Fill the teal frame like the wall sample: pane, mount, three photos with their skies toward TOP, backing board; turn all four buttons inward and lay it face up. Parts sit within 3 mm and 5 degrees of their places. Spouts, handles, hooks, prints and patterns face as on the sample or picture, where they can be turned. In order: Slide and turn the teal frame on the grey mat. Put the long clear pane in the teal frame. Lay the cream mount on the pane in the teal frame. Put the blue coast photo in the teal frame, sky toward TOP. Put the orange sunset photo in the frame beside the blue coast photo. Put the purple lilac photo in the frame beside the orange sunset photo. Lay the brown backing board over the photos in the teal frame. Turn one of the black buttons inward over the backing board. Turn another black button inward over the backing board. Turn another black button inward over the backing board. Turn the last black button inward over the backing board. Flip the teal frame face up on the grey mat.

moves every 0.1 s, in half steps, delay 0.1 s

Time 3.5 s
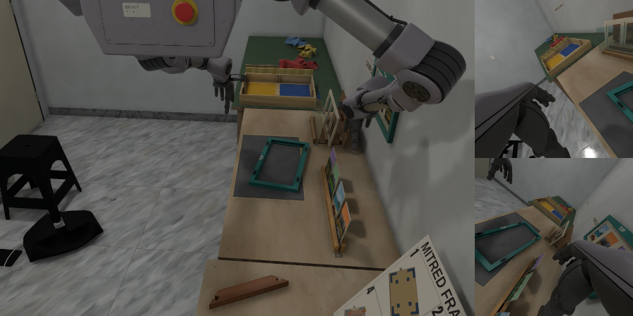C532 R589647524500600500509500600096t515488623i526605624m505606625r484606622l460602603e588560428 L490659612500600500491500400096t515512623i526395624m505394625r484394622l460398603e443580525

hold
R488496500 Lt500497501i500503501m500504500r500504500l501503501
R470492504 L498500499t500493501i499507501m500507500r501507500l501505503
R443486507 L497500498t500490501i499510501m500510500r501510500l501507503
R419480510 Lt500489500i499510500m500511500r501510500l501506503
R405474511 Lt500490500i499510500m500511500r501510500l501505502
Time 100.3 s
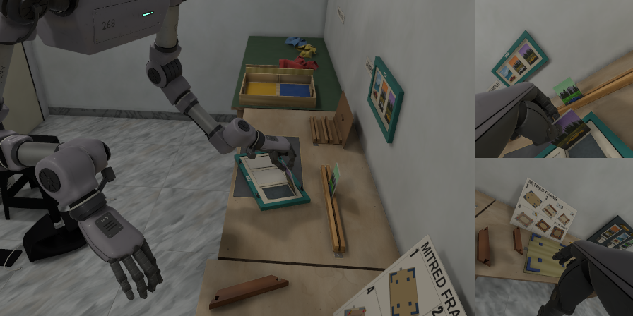C532 R449642383500600500586500449096t515488623i526605624m505606625r484606622l460602603e359600437 L541681534535593509408536482008t515465624i521441625m505442625r488457557l472460552e440605558

L490508498500498502500t500511500i501489500m500488500r500501505l500501504
L490510500497496503500t500512500i501489500m500489500r500501505l500501505
L488514497497496503500t500512500i501489500m500489500r500501505l500501504
L484518498497496503500t500512500i501489500m500489500r500501504l500501503
L482524498497496505500i501491500m500491500
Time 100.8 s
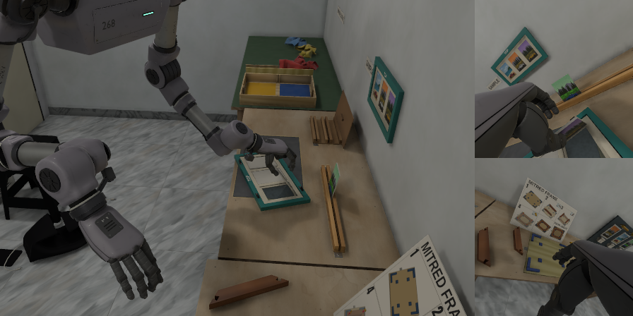C532 R449642383500600500586500449096t515488623i526605624m505606625r484606622l460602603e359600437 L538685533532594509408533479044t515483624i523424625m505424625r489459565l473462558e439605557

L484530498496494509500m500495500l500500501
L484534496495494511500
L482538498497496514500
L482540498497498512500
L486538497498500510500
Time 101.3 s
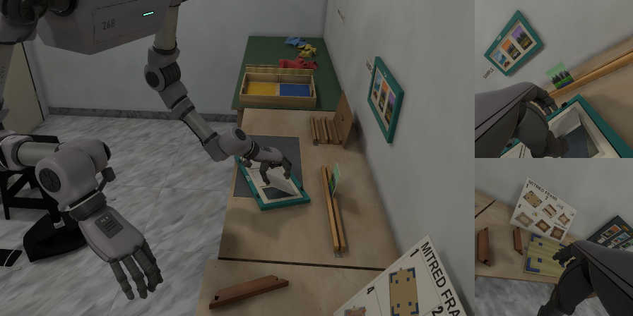C532 R449642383500600500586500449096t515488623i526605624m505606625r484606622l460602603e359600437 L533694533522597506406523475054t515487624i524419625m505419625r489460566l473462559e440606553

L490534498498500510500
L492530498498500510500
L494518499498500510500
L494508499498500508500
L492502498
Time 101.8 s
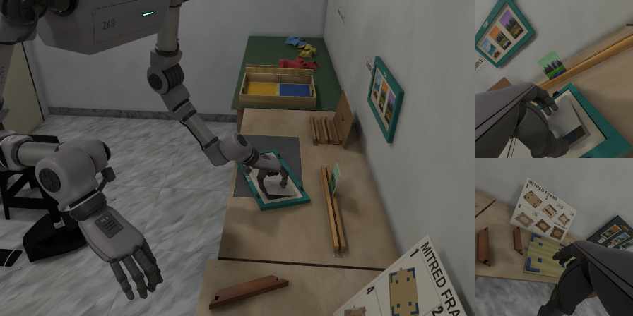C532 R449642383500600500586500449096t515488623i526605624m505606625r484606622l460602603e359600437 L530701532514599504405515474054t515487624i524419625m505419625r489460566l473462559e442607551

L492500498500500502500
L492496498
L494494499
L496496499
hold
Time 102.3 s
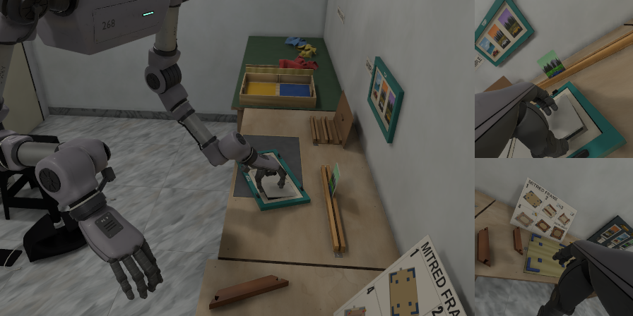C532 R449642383500600500586500449096t515488623i526605624m505606625r484606622l460602603e359600437 L528700531513599504404514474054t515487624i524419625m505419625r489460566l473462559e440607551

hold
L500486500
L502472499
L502460500
L502456500
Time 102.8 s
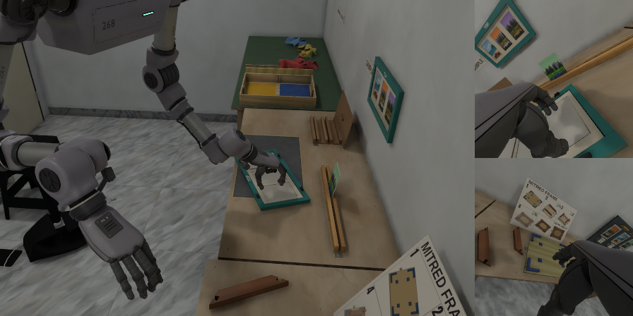C532 R449642383500600500586500449096t515488623i526605624m505606625r484606622l460602603e359600437 L529695531514599504404514474054t515487624i524419625m505419625r489460566l473462559e437606552

L500460500
L500468500
L500480500
L500490500
hold
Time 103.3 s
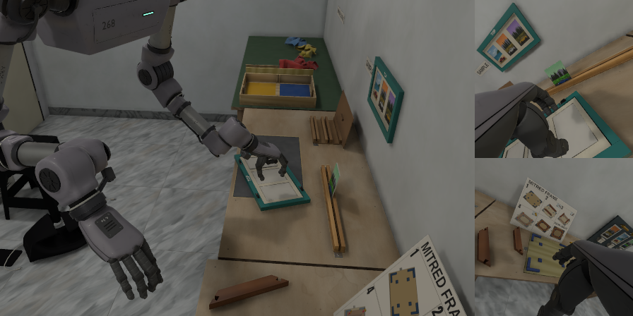C532 R449642383500600500586500449096t515488623i526605624m505606625r484606622l460602603e359600437 L529687531513599504404514474054t515487624i524419625m505419625r489460566l473462559e434605553

hold
hold
L505504520t500495500i500503500m500504500
L512508542500500498500t500496500i500501500m500502500
L519512571501500496500t500491499i500504499m500504499r500500499l500500499
L523516590501500496500t500499500i500502500m500502500r500501500l500501500
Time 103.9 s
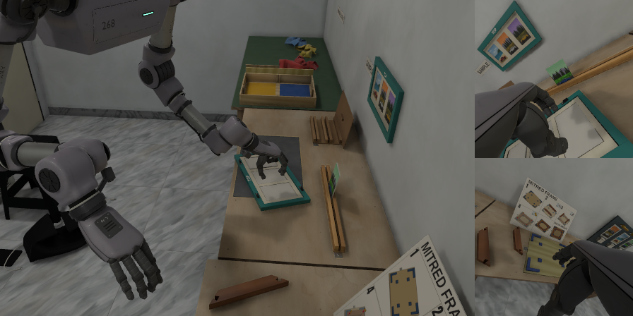C532 R449642383500600500586500449096t515488623i526605624m505606625r484606622l460602603e359600437 L531688537514599504405515474048t515484624i523421625m505421625r489460566l473462559e437604560

L524516601501500494500t500498500m500502500
L524516603501500494500t500502500i500501500r500500501l500500501
L524518601501500494500t500501500i500501500
L525520591
L517528564501500496500
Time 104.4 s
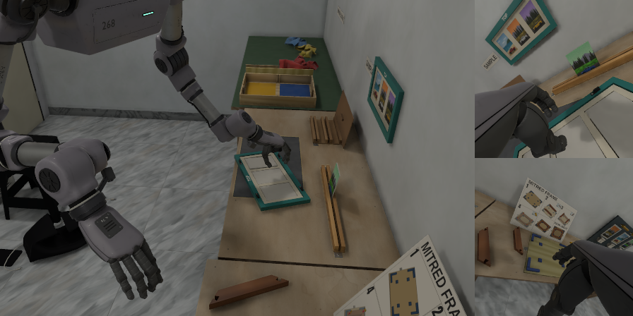C532 R449642383500600500586500449096t515488623i526605624m505606625r484606622l460602603e359600437 L537693564519598505405520474044t515482624i523423625m505424625r489460566l473463560e448598576

L509534539
L502532517
L501526504
L500518502
L500512502
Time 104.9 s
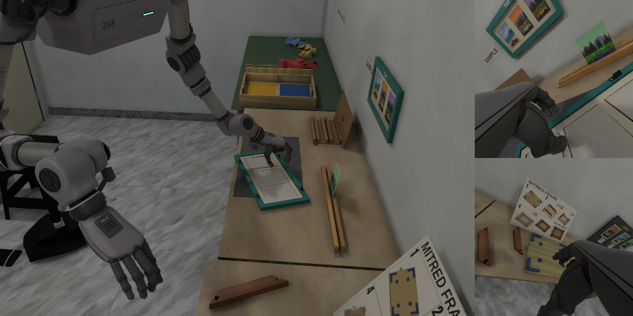C532 R449642383500600500586500449096t515488623i526605624m505606625r484606622l460602603e359600437 L539701571521598505406521475044t515482624i523423625m505424625r489460566l473462560e455599576

L498506508
L498504510
L498504510
L498502510t498500501
L496492507t497500501
